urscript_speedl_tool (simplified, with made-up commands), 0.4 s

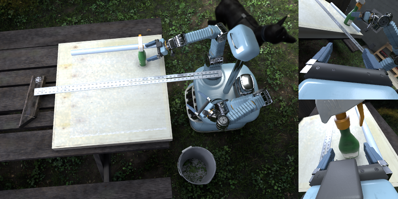R -82 1524 960, -90 42 -8, -9 0 100, 94. L 196 1589 660, -67 15 73, 64 -38 66, 94. Camera 2429, -5 92 39, 100 5 0

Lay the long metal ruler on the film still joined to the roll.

right: speedl(in_tool([-0.019, -0.032, -0.100, 0.06, -0.05, -0.71]), a=5)
right: rq_move(0)
left: speedl(in_tool([0.000, 0.001, 0.000, 0.00, 0.00, 0.00]), a=5)
left: rq_move(0)
